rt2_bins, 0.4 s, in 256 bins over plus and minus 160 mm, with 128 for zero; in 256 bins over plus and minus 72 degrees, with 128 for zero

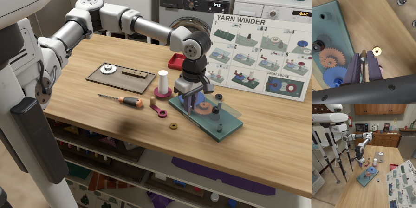R 560 -316 931, 1 0 -100, -86 51 0, 14. Base. Camera -60 -451 1470, 71 29 -64, 37 -93 -1

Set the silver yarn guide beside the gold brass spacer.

0 124 163 88 128 128 128 238 128 128 128
